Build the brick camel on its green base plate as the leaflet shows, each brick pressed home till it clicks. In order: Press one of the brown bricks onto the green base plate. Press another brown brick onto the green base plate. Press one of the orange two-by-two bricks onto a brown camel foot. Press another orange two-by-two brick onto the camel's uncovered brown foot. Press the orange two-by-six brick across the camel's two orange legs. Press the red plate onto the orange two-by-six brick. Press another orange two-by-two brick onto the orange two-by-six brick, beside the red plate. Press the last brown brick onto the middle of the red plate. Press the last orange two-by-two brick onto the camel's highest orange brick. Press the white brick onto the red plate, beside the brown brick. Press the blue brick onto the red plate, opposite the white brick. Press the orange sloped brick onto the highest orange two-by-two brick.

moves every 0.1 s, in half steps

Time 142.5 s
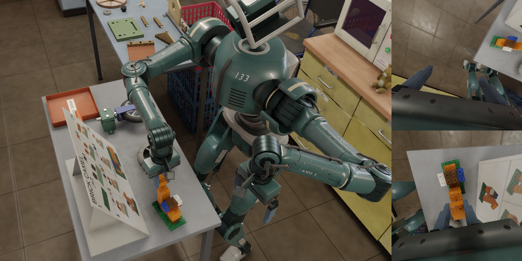C546 R482751433500600501417501444030e457697503 L546716391500600500443500582110e617685390

R499504496
hold
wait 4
R502500501
R502502501
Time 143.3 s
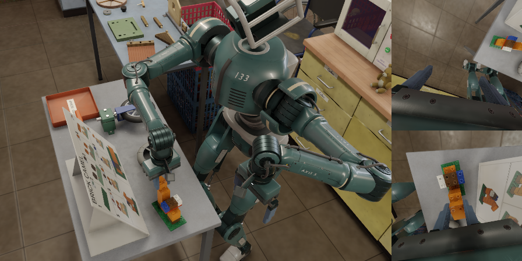C546 R482752432500600500417500444030e457697503 L546716391500600500443500582110e617685390

R502506501
R502508501
R501508498
R501506498
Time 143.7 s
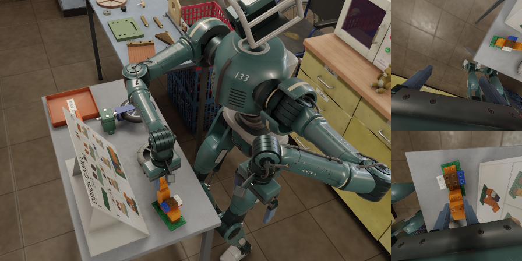C546 R482754432500600500417500444030e457698503 L546716391500600500443500582110e617685390

R500510500
R499514502
R499520502
R499522504503498499500
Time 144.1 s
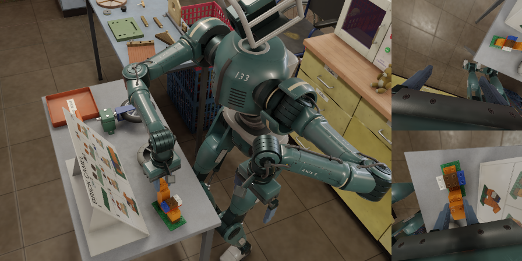C546 R482755432500600500417500444030e457699503 L546716391500600500443500582110e617685390

R499522504
hold
hold
R499512502
R500502500500500500513
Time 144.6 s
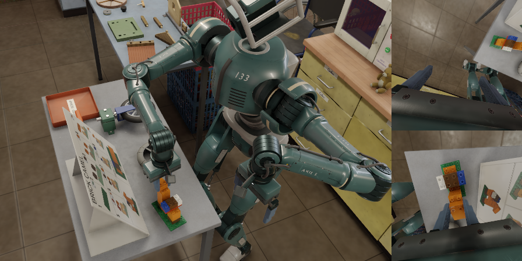C546 R482755432500600500418500443030e457699503 L546716391500600500443500582110e617685390

R500500500
hold
hold
hold
hold
